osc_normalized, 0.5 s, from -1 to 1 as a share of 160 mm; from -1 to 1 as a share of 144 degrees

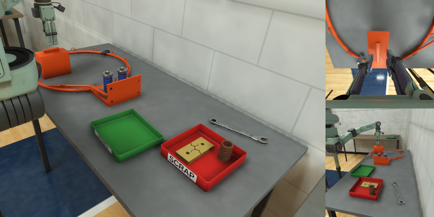R 519 566 170, 0 -1 -100, 0 -100 1, 35. Base. Camera 150 -565 536, 59 60 -54, 74 -67 7

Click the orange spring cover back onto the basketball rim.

[-0.007, 0.020, -0.009, -0.001, 0.002, -0.003, 0.42, 0.000, 0.000, 0.000]
